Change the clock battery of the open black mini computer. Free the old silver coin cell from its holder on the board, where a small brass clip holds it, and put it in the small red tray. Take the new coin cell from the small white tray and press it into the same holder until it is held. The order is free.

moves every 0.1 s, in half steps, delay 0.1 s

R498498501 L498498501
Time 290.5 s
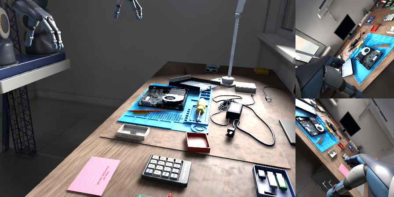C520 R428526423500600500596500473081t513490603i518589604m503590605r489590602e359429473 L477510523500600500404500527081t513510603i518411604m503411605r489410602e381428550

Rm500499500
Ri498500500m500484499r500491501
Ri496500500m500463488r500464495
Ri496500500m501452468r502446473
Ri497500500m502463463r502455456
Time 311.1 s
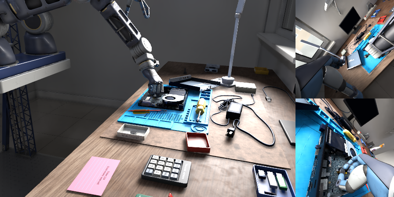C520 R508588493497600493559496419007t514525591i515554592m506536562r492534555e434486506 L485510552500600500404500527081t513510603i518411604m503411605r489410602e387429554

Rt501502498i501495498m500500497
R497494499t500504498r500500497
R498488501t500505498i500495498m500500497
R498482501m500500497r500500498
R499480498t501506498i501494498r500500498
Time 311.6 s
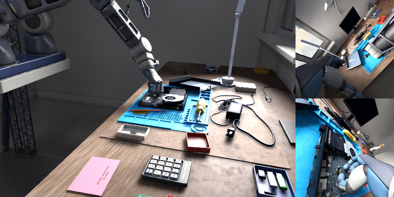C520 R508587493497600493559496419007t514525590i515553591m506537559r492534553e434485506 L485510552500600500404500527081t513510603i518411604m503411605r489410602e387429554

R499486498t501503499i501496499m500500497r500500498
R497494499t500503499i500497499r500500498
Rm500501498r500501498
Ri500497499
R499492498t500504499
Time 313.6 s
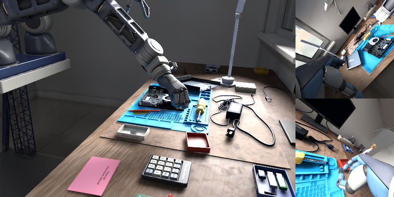C520 R528576430524596489550478416007t515525590i515552592m506537554r492536548e437491476 L485510552500600500404500527081t513510603i518411604m503411605r489410602e387429553

R526506409497502488500t500505498r499500499
R523512423
R519516439
R512514455
R507510470
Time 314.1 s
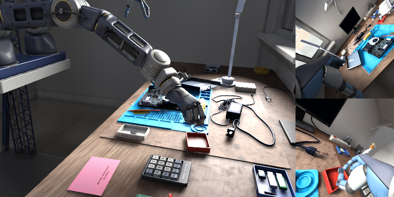C520 R535579407531594487546473416007t514525590i515552592m506537554r491536547e437508459 L485510552500600500404500527081t513510603i518411604m503411605r489410602e387429554

R502504485
hold
hold
R498498501
hold
R498506501
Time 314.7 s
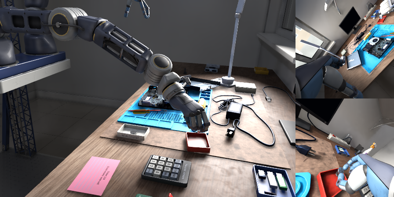C520 R537581403531594487546473416007t514525590i515552592m506537554r491536547e436514456 L485510552500600500404500527081t513510603i518411604m503411605r489410602e387429553

R501522502
R502532503
R501532502
R498524501
R497518499
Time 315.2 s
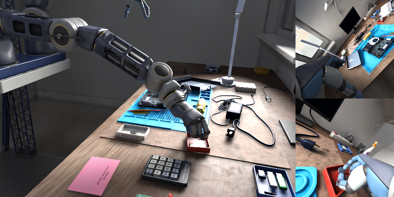C520 R537588403531594487546473416007t514525590i515552592m506537554r491536547e436524456 L485510552500600500404500527081t513510603i518411604m503411605r489410602e387429553

R498508501t500502500i500497499
R498502501t499500500i500499500
Rt500498500i500502500
Rt500497500i500504500
Ri500503500
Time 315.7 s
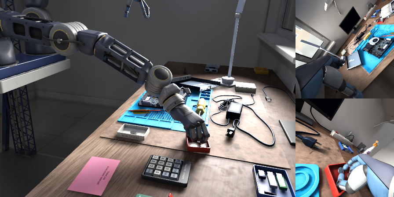C520 R537589403531594487546473416008t514525590i515553592m506537554r491536547e436526456 L485510552500600500404500527081t513510603i518411604m503411605r489410602e387429553

hold
Rt500497501
hold
Rt500496501
Rt499497500
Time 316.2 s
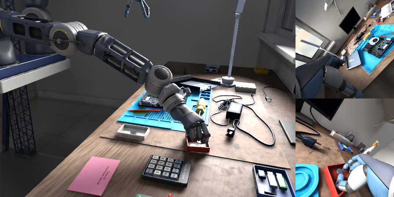C520 R537589403531594487546473416011t515523591i515555592m506537554r491536547e436526456 L485510552500600500404500527081t513510603i518411604m503411605r489410602e387429554

Rt499497500
hold
hold
hold
R497484502
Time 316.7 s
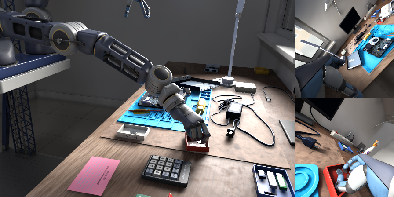C520 R537589403531594487546473416012t514522590i515555592m506537554r491536547e436525456 L485510552500600500404500527081t513510603i518411604m503411605r489410602e387429554

R495464503t499496501i500502500
R481448507500496504500t499498500i499503499m500500502r500499502e504410510
R458446512502492511500t500501500m500499505r500499504
R433460518502488515500m500499506r500499504
R413484523505484520500i500501500m500499506r501499505
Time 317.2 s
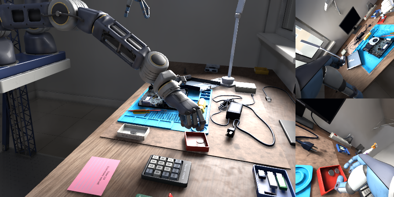C520 R529579406526596490553477418014t514520591i514557591m506537558r491535551e436501458 L485510552500600500404500527081t513510603i518411604m503411605r489410602e387429554

R403496525505484523500r501499504
R402498528505484523500r500499504
R409500528505484523500m500500501r500500502
R416502524505486520500e475446501
R425504520503490517500e488462522
